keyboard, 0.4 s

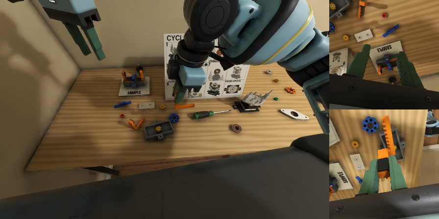R 39 262 232, -15 99 -2, 16 0 -99, 17. L -200 160 305, 0 100 -1, -89 0 45, 46. Base. Camera 466, 0 82 57, 100 0 0

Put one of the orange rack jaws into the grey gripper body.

R> a70 f63 s29 q4 x17
